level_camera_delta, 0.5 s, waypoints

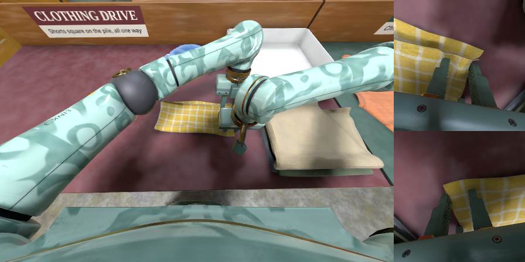R 114 389 216, -1 97 24, -100 -2 1, 26. L 113 390 298, -3 98 -22, 100 3 -2, 28. Base. Head 0 62. Camera 404, 0 88 47, 100 0 0

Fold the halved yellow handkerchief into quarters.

R491503501500500501487 L490503501500500501486
